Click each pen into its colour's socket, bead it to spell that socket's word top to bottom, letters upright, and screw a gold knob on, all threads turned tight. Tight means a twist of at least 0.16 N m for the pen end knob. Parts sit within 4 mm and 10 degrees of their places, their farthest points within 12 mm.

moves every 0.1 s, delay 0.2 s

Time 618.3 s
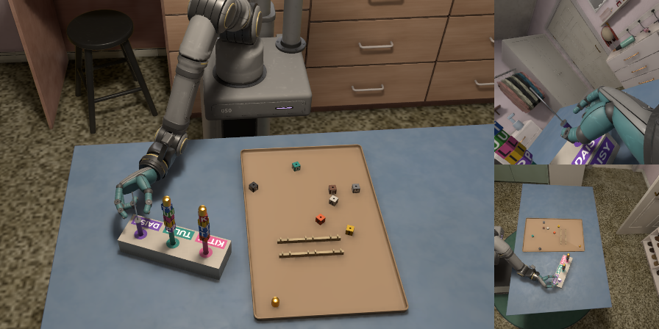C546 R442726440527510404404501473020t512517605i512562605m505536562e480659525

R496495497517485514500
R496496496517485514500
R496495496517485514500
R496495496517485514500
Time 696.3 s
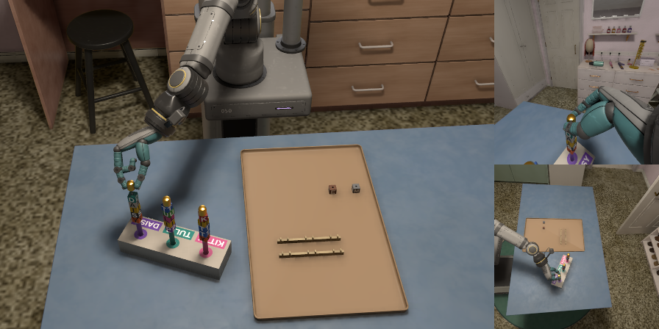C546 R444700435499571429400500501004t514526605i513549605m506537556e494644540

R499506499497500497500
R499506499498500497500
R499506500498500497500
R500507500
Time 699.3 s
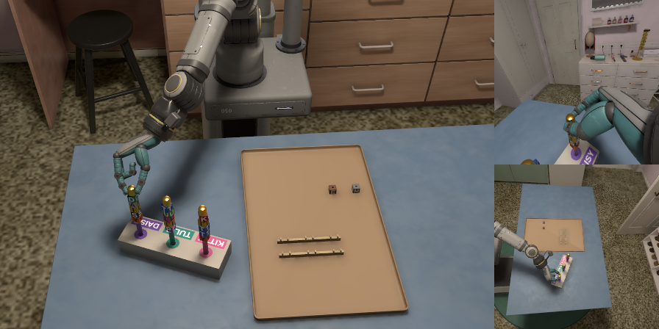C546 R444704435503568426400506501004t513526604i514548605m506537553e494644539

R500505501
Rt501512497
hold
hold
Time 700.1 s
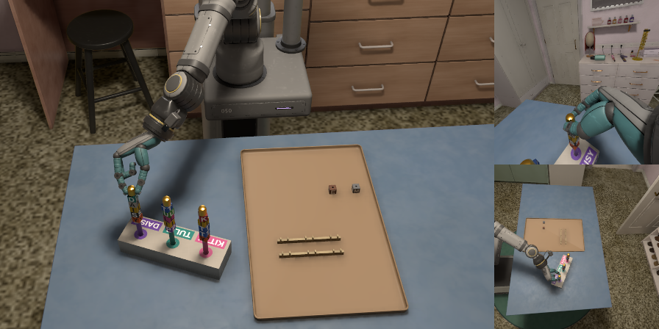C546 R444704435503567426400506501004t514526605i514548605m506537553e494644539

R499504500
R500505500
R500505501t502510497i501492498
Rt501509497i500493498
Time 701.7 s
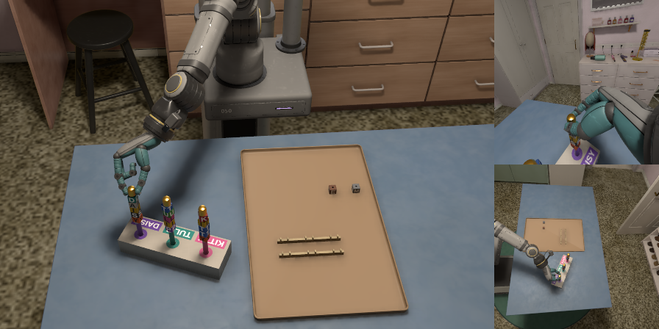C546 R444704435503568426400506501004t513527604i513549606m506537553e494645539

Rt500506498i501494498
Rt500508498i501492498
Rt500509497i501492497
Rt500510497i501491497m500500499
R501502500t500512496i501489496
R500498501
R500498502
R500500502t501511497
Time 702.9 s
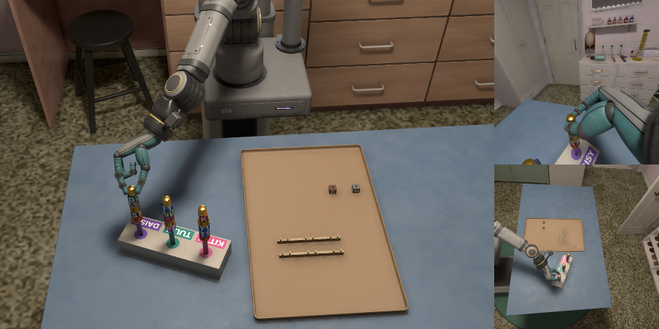C546 R444704435503568426400506501004t513527604i513549606m506537553e494644539

hold
hold
R500500500
R499497499
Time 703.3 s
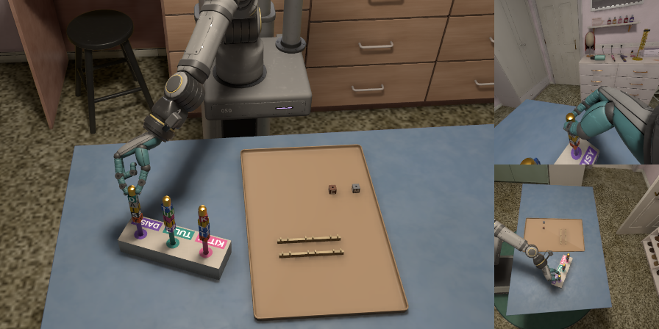C546 R444704435503567426400506501004t514527604i514549606m506537553e495644539

R499498499
R499501499t500510497i501491497
R499504500t501509497i501492497
R499505500t502510497i502491497
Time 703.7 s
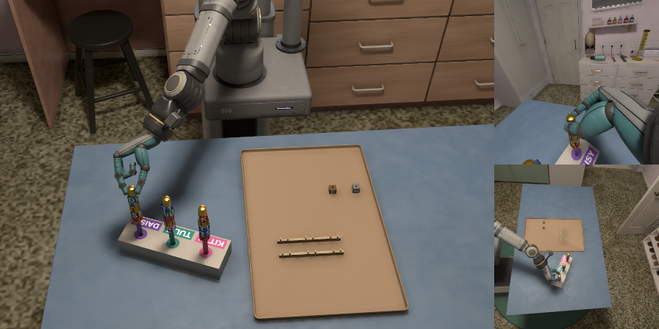C546 R444704435503568426400506501004t513527604i513549606m506537553e494644539

R499505500t502507498i501494498
Rt501506499i501496499m500500501
Rt500506498m500500502
Rt500508498i501494498
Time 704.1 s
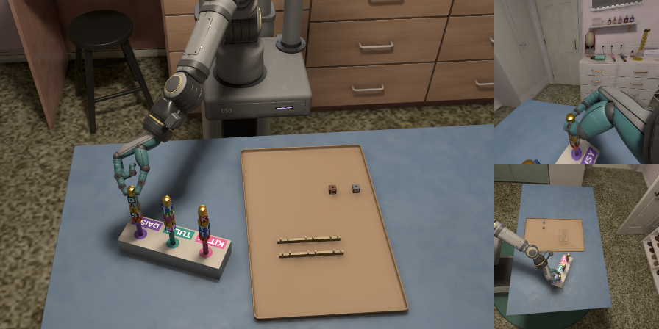C546 R444704435503567426400506501005t514526604i514549606m506537553e494645538

Rt500509498i501493498
Rt500510497i501492497m500500499
R500501500t500512497i501490497
R501498500t500512496m500500498
R502497500
R502500500t501510497i501491497
R501502500t501506498i500494498
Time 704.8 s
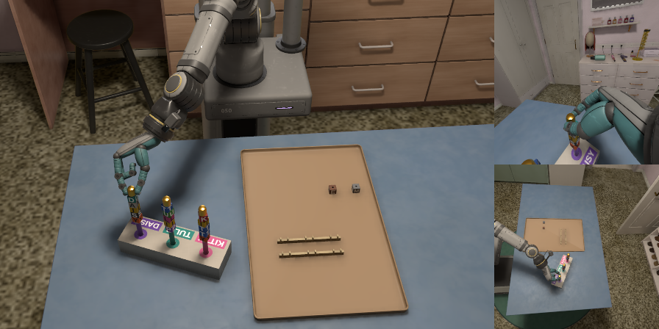C546 R444704435503568426400506501004t513527604i514549606m506537553e494645539

R501505500t502507498i501492497m500500501
Rt502506499i501493498
R501505500t501505499i501494498m500500502
hold
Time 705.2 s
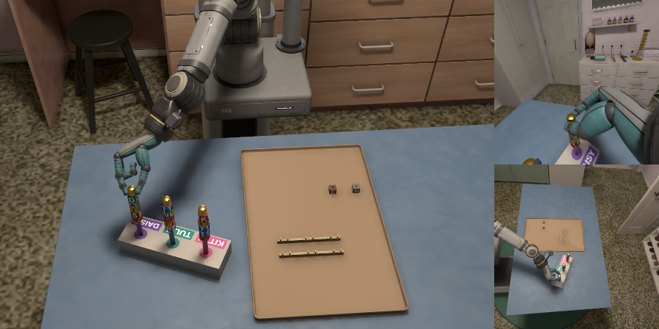C546 R444704435503568426400506501004t513527604i513550606m506537553e494644539

Rt501507498i501493498
Rt500508498i501491498
Rt500509497i501490497m500500499
R500503500t500510497i501488496
R500500500m500500498
R499497501t501511497
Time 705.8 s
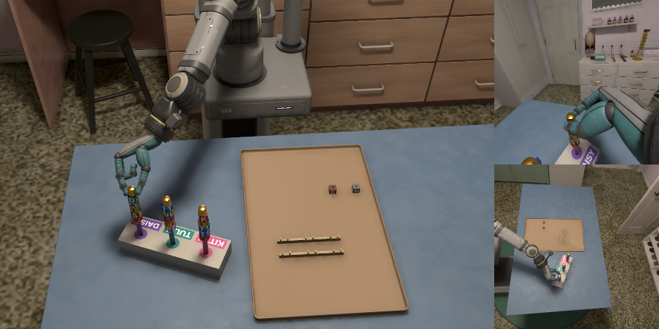C546 R444704435503567426400506501004t514527604i513550606m506537555e494645539

R499498501
R499501501t501509497i502490496
R499503501t501508497i501491497
R499505501t502509497i502490497
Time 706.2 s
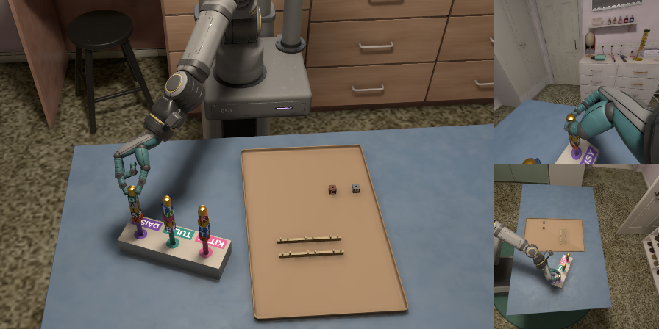C546 R444704435503568426400506501004t513527604i513549606m506537553e494644539

R499505501t502509498i502492498
Rt501505499i501495499m500500501
Rt500506498i500495498
Rt500507498i500493498m500500502
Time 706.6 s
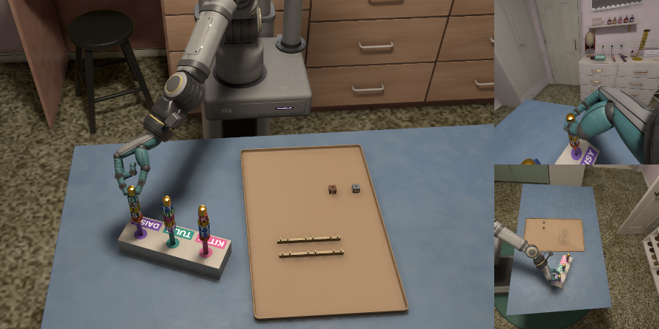C546 R444704435503567426400506501004t514527604i514549606m506537553e494644539

Rt500509497i501492497m500500501
Rt500510497m499500500
R500501500t500512497i501490497m500500499
R500498499i501490496
R500497499m500500499
R500499498i502489496
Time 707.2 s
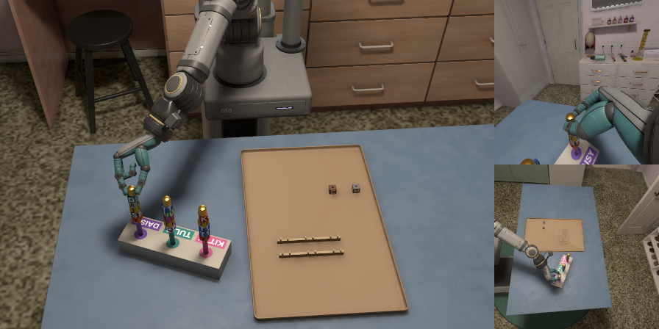C546 R444704435503568426400506501004t514527604i513549606m506537554e494644539

R500502499t501508498i501492498
R500505499t502509497
R500505500t502510497i502490497
Rt501507498i501493498
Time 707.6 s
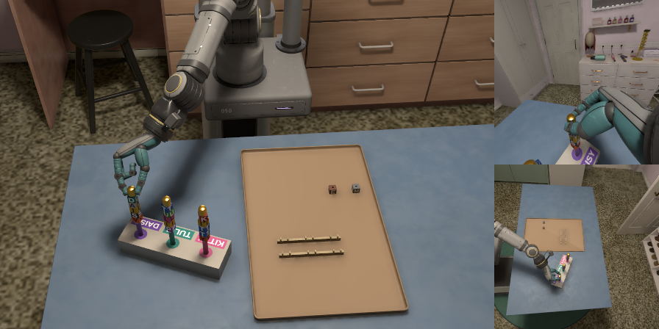C546 R444704434503568426400506501004t513527604i513550606m505537553e494645539

Rt501505498i501494498m500500501
Rt501506498i501493498
Rt501508498i501492498
Rt500510497i501491497
R500503500500501500500t501511497i502490496m500500499
R500503500500504500500t501512497i502489496
R501503500500508500500
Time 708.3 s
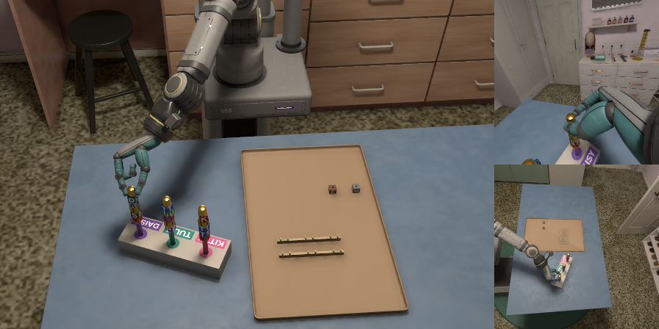C546 R444704435503567426400506501004t514527604i513549606m506537554e494645538

R502503500500512500500t501511497
R502503500500515500500
R502503500500517500500
R502503500500519500500
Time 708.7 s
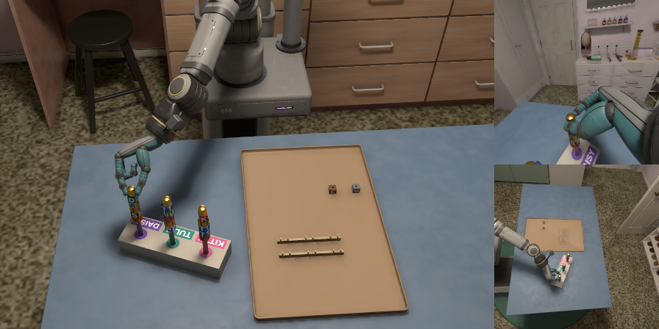C546 R444704435499567426400506508004t514527604i514549606m506537553e495645538

R502502499500520500500
R502502499500522500500
R502502499500523500500
R503503499500523500500
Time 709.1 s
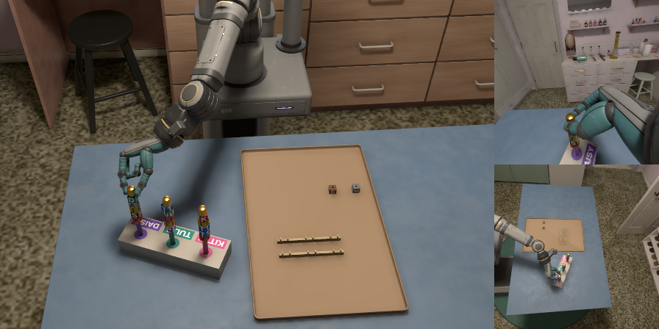C546 R444704435482567428405506529004t514527604i514549606m506537553e498649533

R503503499500522500500
R502503499500521500500
R502502498500519500500
R502502498500518500500
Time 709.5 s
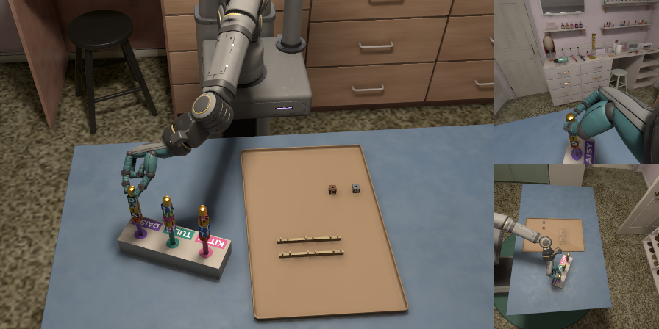C546 R445704435467567434413506549004t514527604i514549606m506537553e500654528

R502502499500516500500
R501503499500514500500
hold
R500503500500505500500
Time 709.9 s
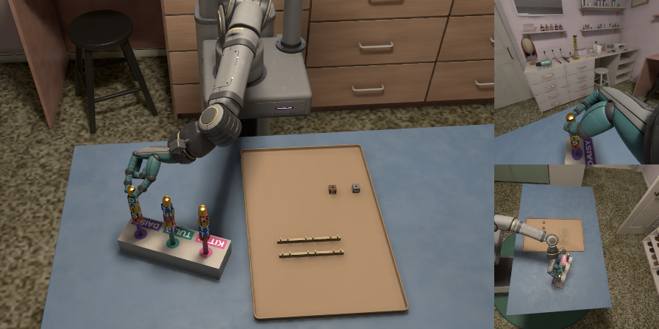C546 R445704435453567443426506567004t514527604i514549606m506537553e500663521

R500502500
hold
hold
hold
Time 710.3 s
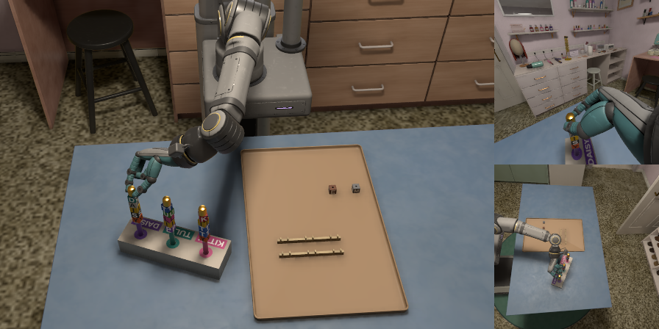C546 R445704435450567445430506571004t514527604i514549606m506537553e499665520

Rt500506498i500495498
Rt501500500i500499500
Rt500499500i500501500
Rt500498500i500501500
Rt500498500i500502500
Rt500497500i500503500
Rt499493500i499511499m500500502
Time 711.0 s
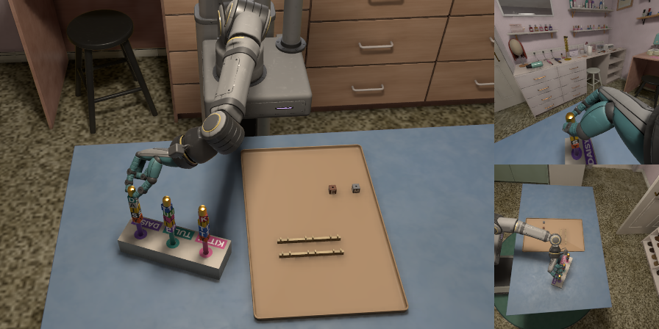C546 R445705435450567446430506571007t514525605i514551606m506537553e499665519

Ri499512499m500499506
Rt499496500i499507500m500499507
Ri500501500m500500506
hold
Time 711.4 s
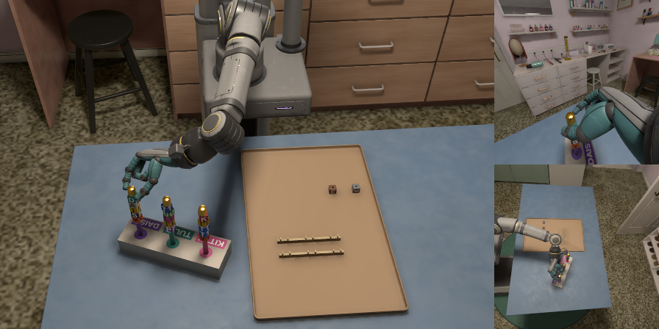C546 R445705435450567446430506571018t513518605i513561605m506536557e499665519

Rm500500502
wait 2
R499492500
R500482502e502495503
R502469508
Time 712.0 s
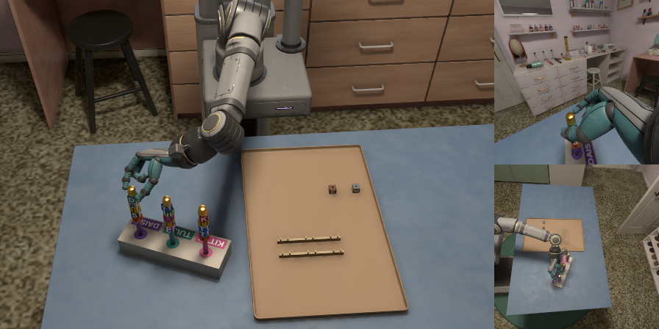C546 R445705435450567446430506571019t513518605i513561605m506536562e499665519

R506461516
R510459527
R512463534
R511472534
